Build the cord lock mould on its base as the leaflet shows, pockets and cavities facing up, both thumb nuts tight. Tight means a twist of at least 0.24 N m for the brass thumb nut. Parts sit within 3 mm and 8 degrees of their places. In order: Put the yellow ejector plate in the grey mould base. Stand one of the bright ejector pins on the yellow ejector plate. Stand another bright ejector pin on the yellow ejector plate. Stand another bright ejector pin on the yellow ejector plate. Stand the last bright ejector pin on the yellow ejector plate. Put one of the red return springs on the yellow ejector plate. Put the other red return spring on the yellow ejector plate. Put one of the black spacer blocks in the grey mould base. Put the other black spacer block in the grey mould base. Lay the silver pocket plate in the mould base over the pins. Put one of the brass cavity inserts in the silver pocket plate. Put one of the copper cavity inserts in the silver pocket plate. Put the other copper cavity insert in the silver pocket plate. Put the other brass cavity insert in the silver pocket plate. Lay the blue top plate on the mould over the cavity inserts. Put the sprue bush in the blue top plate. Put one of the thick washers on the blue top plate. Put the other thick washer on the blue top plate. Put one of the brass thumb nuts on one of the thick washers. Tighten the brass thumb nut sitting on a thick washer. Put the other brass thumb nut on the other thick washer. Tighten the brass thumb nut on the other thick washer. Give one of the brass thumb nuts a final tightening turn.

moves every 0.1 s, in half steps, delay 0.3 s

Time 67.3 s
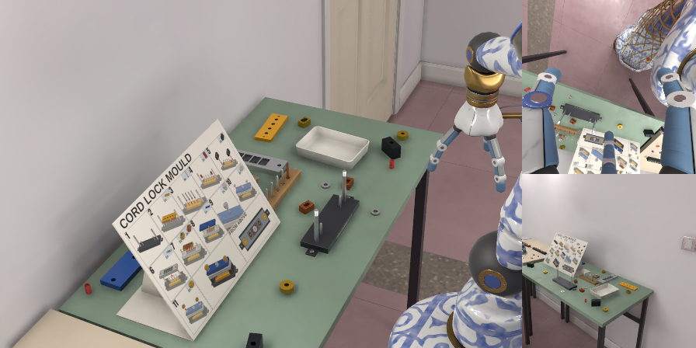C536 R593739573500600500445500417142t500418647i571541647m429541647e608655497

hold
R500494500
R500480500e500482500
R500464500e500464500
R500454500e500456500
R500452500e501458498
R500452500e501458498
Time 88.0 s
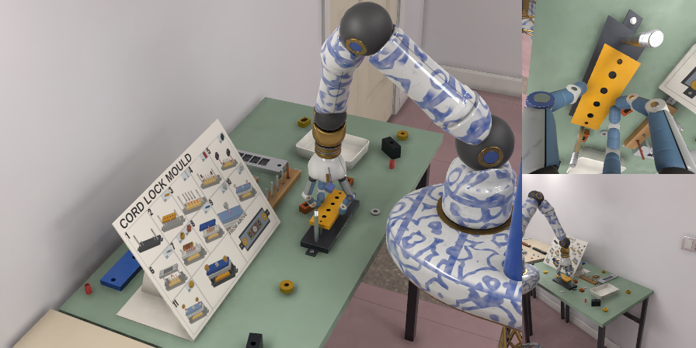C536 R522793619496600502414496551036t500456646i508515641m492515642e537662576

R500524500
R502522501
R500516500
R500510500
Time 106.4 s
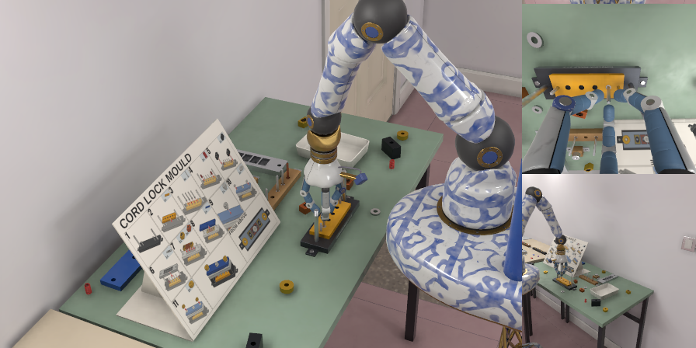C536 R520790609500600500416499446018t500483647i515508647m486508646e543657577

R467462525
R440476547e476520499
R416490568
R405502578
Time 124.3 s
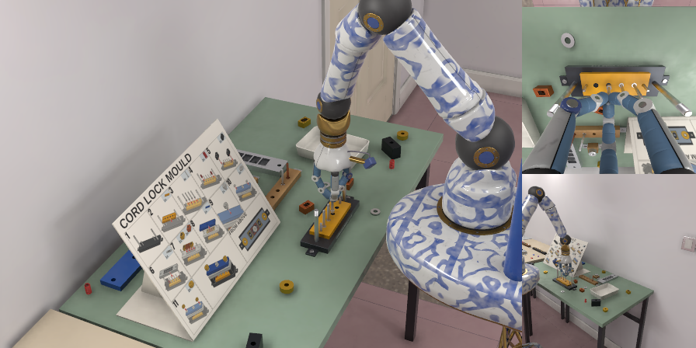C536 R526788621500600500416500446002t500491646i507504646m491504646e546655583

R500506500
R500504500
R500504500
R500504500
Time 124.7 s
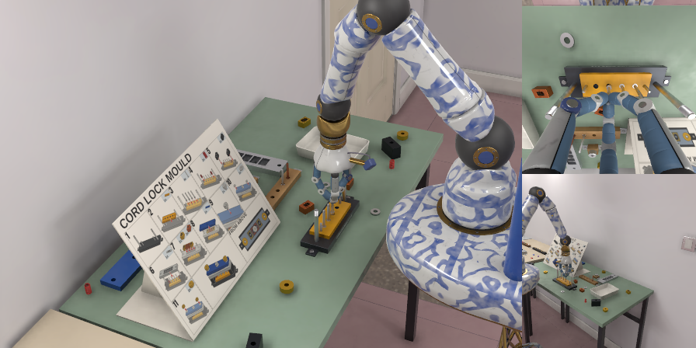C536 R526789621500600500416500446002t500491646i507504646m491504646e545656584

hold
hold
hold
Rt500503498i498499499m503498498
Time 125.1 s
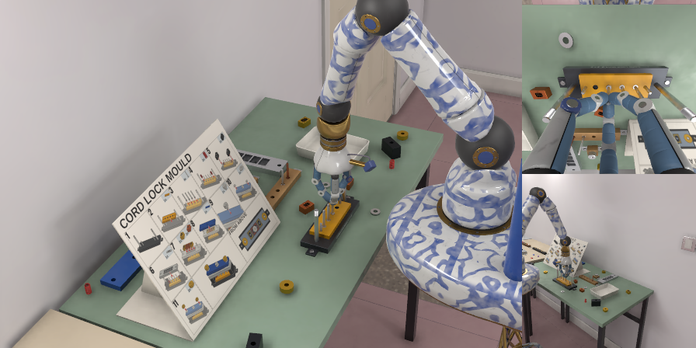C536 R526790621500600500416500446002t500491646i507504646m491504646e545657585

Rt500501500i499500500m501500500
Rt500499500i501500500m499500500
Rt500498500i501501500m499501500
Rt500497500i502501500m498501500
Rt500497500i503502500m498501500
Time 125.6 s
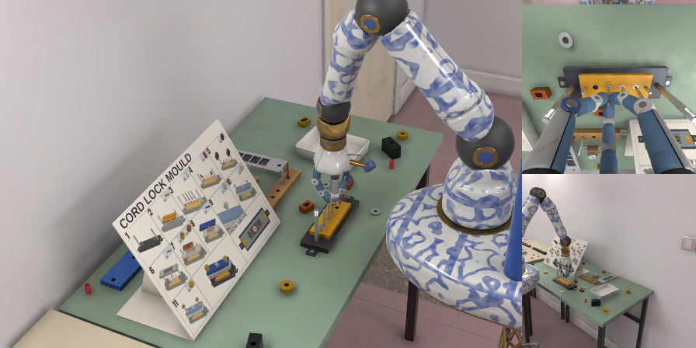C536 R526790621500600500416500446003t500490646i507504646m491505647e545657585

Rt500495500i506504500m496503500
hold
hold
Ri502501500
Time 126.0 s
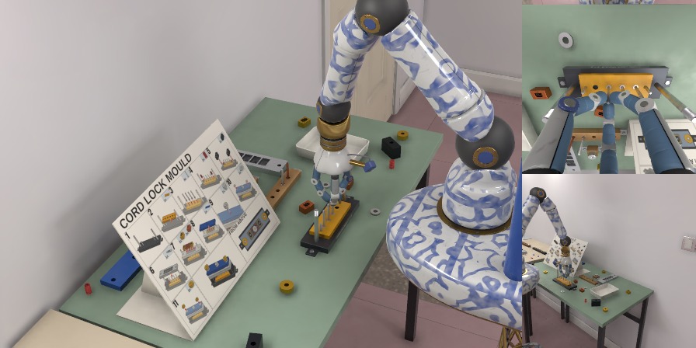C536 R526790621500600500416500446008t500487647i509505647m489506647e545657585

hold
hold
R500490500t500497500i502501500m498501500e501498488
R499480502
R494466508t500498500
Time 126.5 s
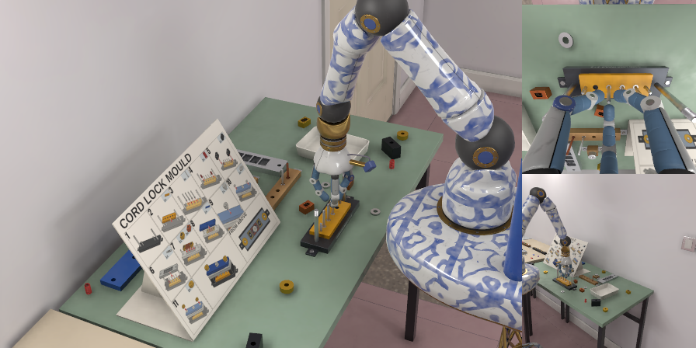C536 R526790621500600500416500446017t500483646i514508646m486508647e545657585

R483456522
R462462549
R440472573
R429482587
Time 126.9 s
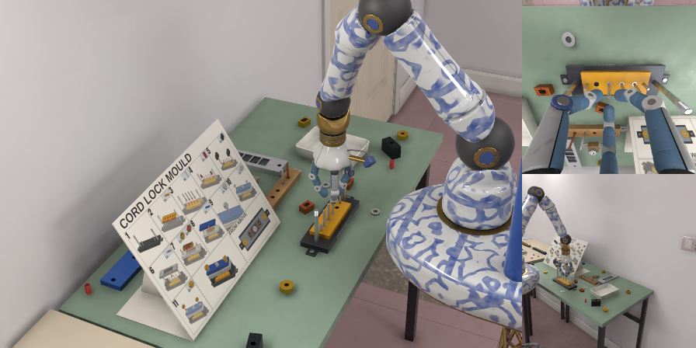C536 R526786622499600500416500446021t500481646i516509646m484509647e547655582

R427486590e453548534
R428492588
R432500584
R446512569
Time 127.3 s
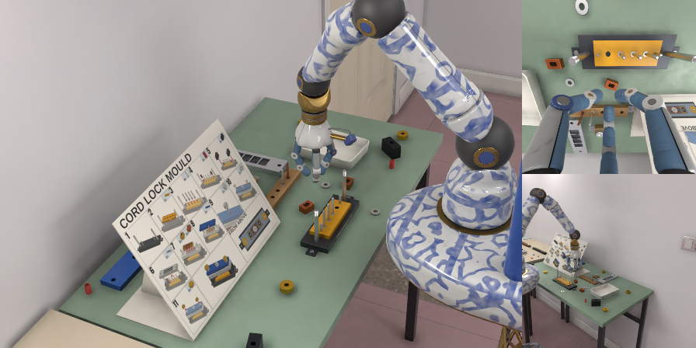C536 R513779638500600500416500446021t500481646i516509646m484509647e540662587

R462522549
R477526525
R490522510
R498512503
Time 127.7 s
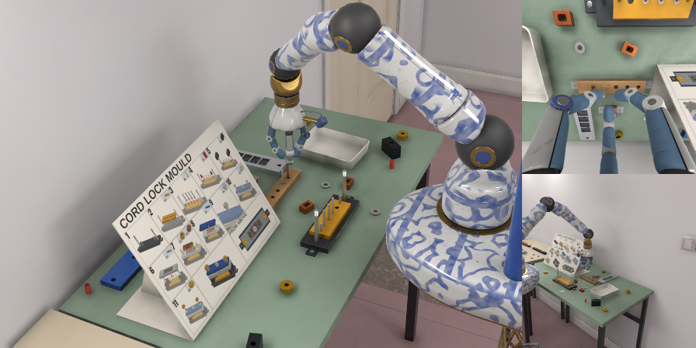C536 R501780653500600499416500446021t500481646i516509646m484509647e534671594

hold
hold
hold
hold
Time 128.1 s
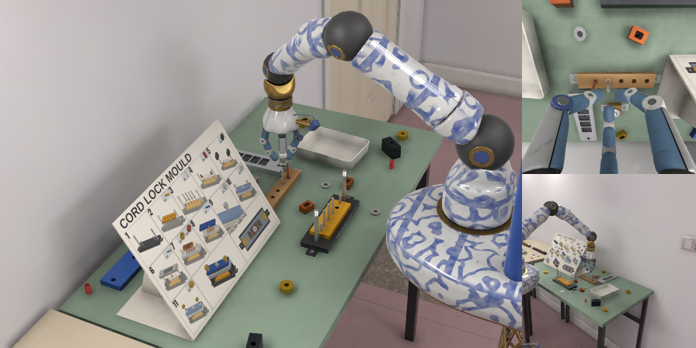C536 R497784657500600500416500446021t500481646i516509646m484509647e531675598

R500508500
R500516500
R500524500
R502528501
R502530501
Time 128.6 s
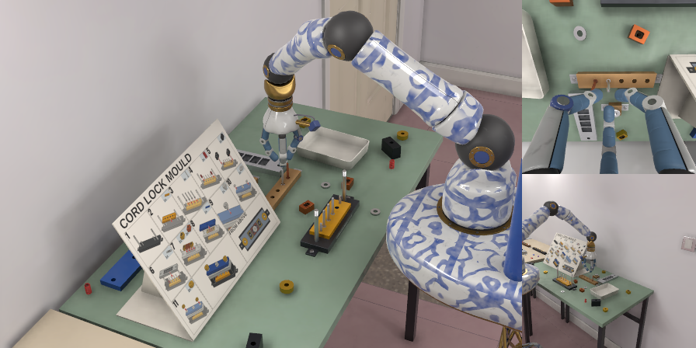C536 R497785657499600500416500446021t500481646i516509646m484509647e531676598

R500526500
R500518500e491514498
R500510500
hold
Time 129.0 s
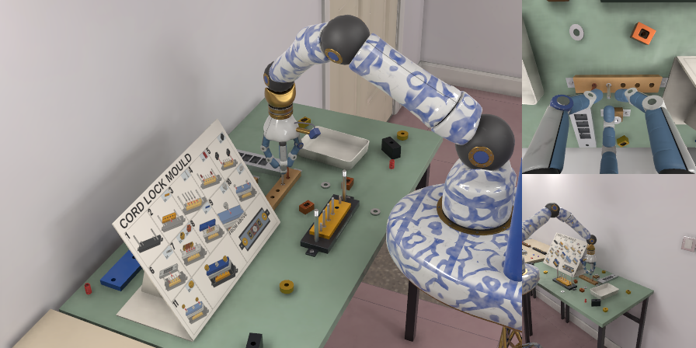C536 R498791657500600500416500446021t500481646i516509646m484509647e529679600

hold
hold
hold
hold
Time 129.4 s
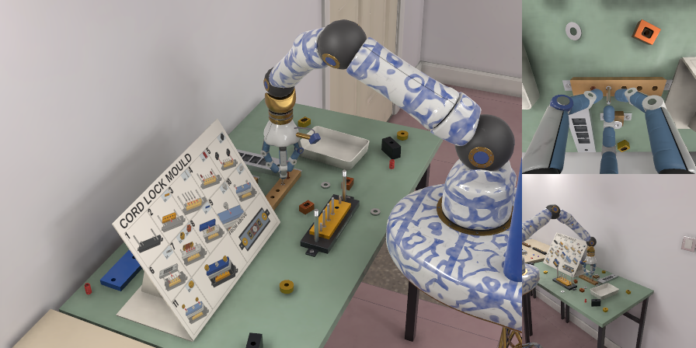C536 R498793657499600500416500446021t500481646i516509646m484509647e529681600

Rt500505500i496498500m505497500
R499500502
Ri496498500m505497500
Rt500505500i496497500m505497500
Ri496497500m505497500
Rt500505500i496497500m505497500
Rt500505500i495497500m505497499
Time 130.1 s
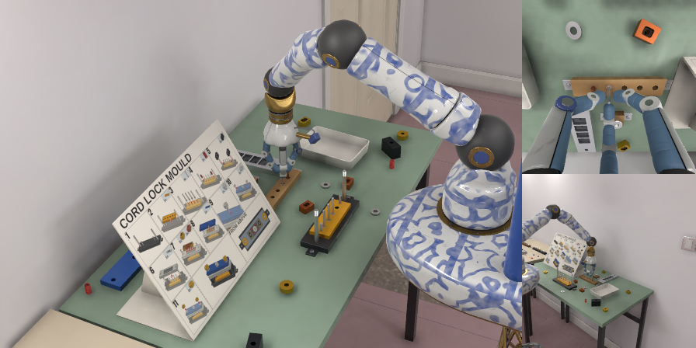C536 R497793657500600500416500446013t500485646i513508647m488507647e528681600

Rt500503500i497499500m503498499
R500498500t500502498i495498497m505497497
R500490500t500504497i493496495m508495495
R503480500m508496495
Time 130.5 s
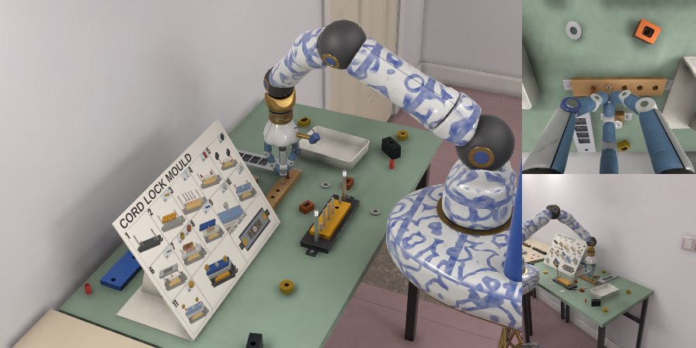C536 R497793657499600500416500446003t500490647i509505648m493504648e528681600

R510468490m507497496
R523460477i495497497
R543462458
R564466441i494497497
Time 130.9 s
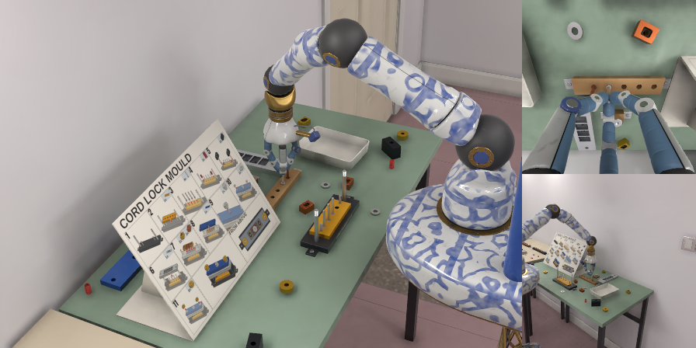C536 R498791657499600500416500446002t500490646i508504646m493504647e529679599

R577472428
R582476422e548436452
R581482424
R574488429
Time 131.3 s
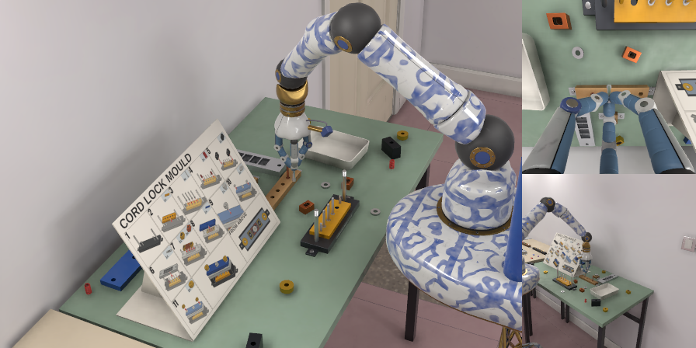C536 R508783646499600500416499446002t500490646i509505646m494504647e539664591

R560504443
R546518458
R527526475
R510524490
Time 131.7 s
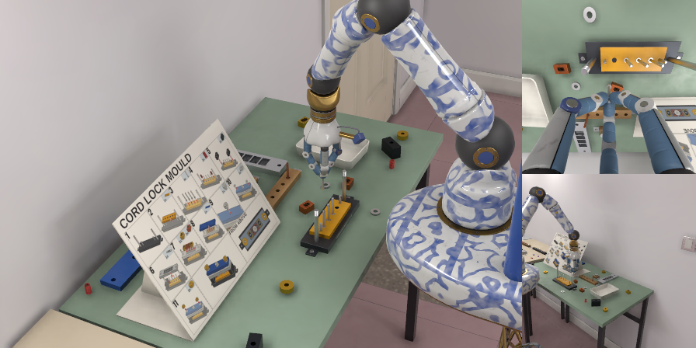C536 R523779632499600500416499446002t500490646i509505647m494504647e547655584

R502520497
R500514500
R500508500
R500504500
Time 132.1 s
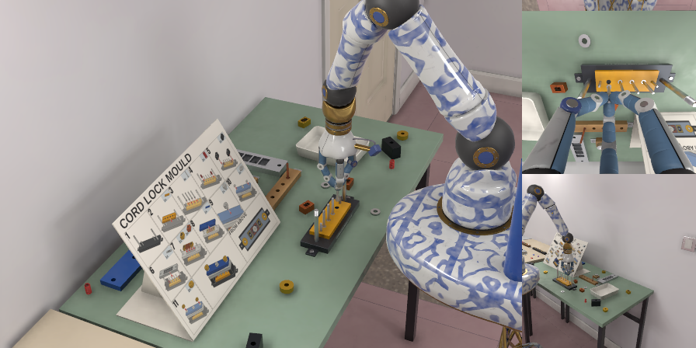C536 R529784626499600500416499446002t500490646i509505647m494504647e549654584

hold
Ri494496497m505496497
hold
hold
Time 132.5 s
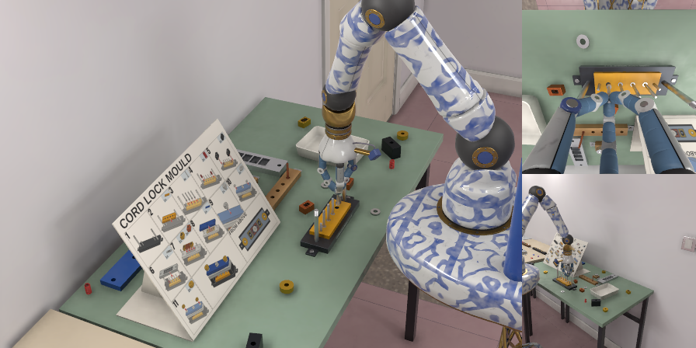C536 R530786626500600500416500446002t500490646i509505647m494504647e548655586

hold
R502502501
R502504501
R503506500
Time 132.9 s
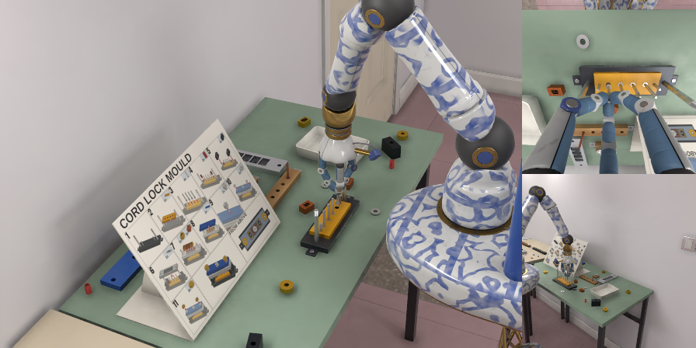C536 R530786626500600500416500446002t500490646i509504647m493503647e548655586

R503506500
R500504500
R497504500
R496506502
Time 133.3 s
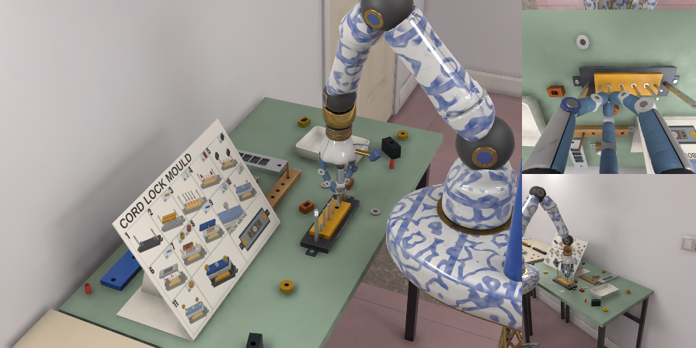C536 R530787626500600500416500446002t500490646i509504647m493503647e547655587

R496506502
R499504502
R499504502
R499506502m506498497
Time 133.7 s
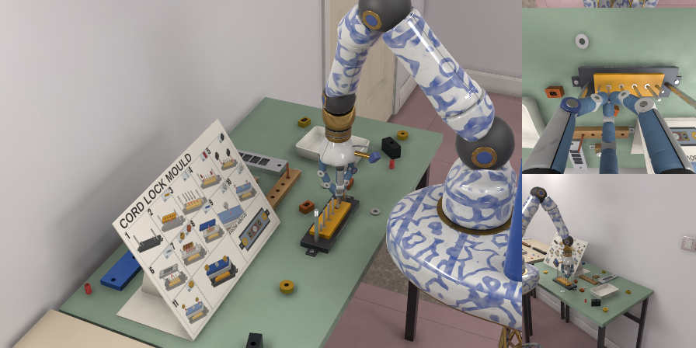C536 R529789626500600500416500446002t500490646i509504647m493503647e546656587

R500506500
hold
hold
R500500500
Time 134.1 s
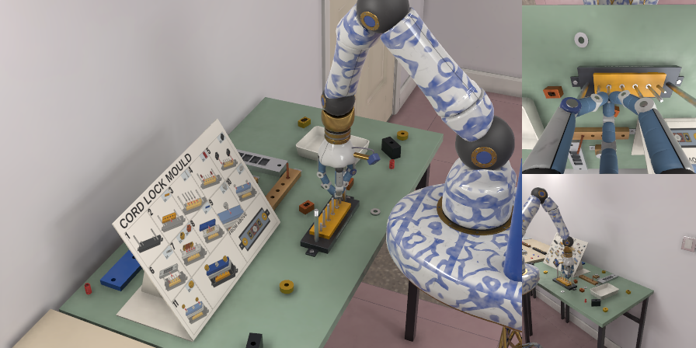C536 R529790627500600500416500446002t500490646i509504647m493504647e546657588

hold
Rt500504498i496497497m504498498
Rt500501499i498499499m501499499
Rt500499500i501500500m499500500
Rt500498500i501501500m499501500
Rt500498500i502501500m499501500
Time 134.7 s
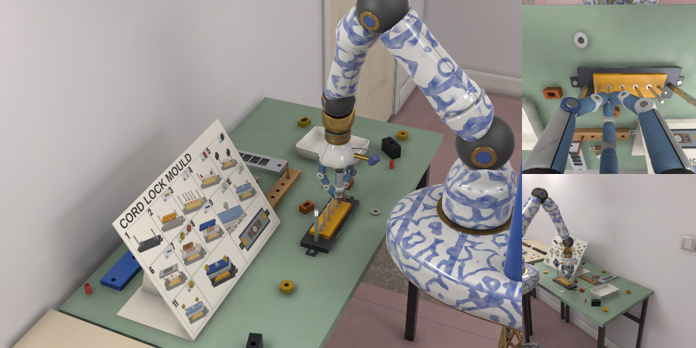C536 R529790626500600500416500446002t500490646i509504647m493504647e546657588

Rt500498500i502501500m498501500
Rt500495500i505503500m494504500
Rm494504500
hold
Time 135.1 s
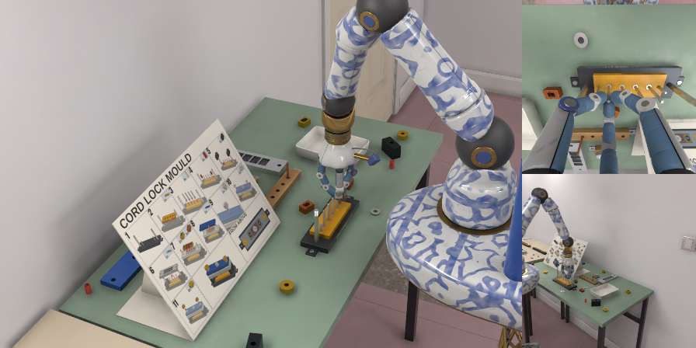C536 R529790626500600500416500446007t500488646i511505647m491505647e546657588

hold
hold
hold
R500490500
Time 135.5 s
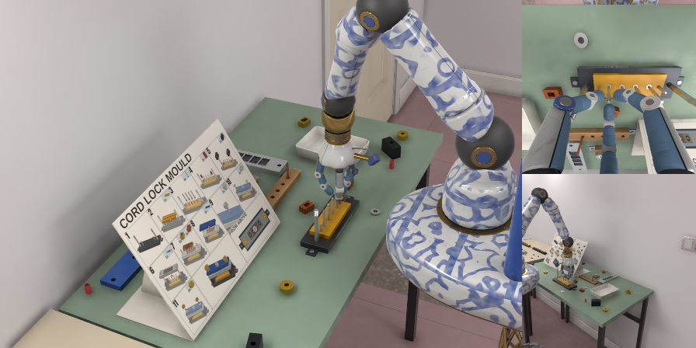C536 R529790626500600500416500446017t500483646i515508647m486508647e546657588

R500476500
R502454501e521478470
R506434505500498500500e534470463
R518420519500494500500
R535420540500492500500
